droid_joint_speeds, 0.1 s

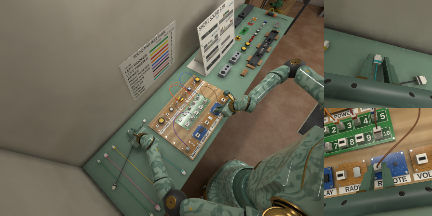R joints 90 38 -102 123 66 -89 112, 493 -111 53, 51 9 -86, 17 -99 0, 17. L joints 70 38 -75 61 26 -41 -99, 754 374 23, 82 18 -54, 21 -98 -1, 24. Torso joints 255. Base. Camera 357 392 869, 40 -28 -87, -66 -75 -6

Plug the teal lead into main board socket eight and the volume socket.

[-0.03, -0.04, 0.00, -0.06, -0.04, 0.02, 0.00, 1.00, 0.01, -0.05, -0.01, -0.12, -0.01, 0.09, -0.04, 0.78, -0.001, 0.000, 0.000, 0.00]
